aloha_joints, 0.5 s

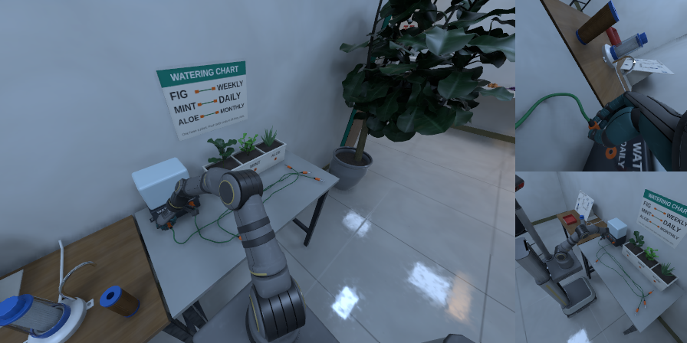R joints 22 45 31 88 26 40 -115, 560 115 55, 28 0 -96, 1 100 0, 10, tips 12 26 104, 17 48 106, 3 49 105. Torso joints 526. Base. Camera 5 103 689, 59 -50 -63, -65 -76 0
[0.383, 0.779, 0.546, 1.539, 0.449, 0.696, -2.000, 0.12, 0.012, 0.026, 0.104, 0.017, 0.048, 0.106, 0.003, 0.049, 0.105, 0.526, 0.000, 0.000, 0.000]

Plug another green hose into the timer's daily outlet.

[0.405, 0.763, 0.572, 1.584, 0.475, 0.602, -2.033, 0.00, 0.015, 0.039, 0.100, 0.017, 0.038, 0.102, 0.003, 0.047, 0.103, 0.526, 0.000, 0.000, 0.000]
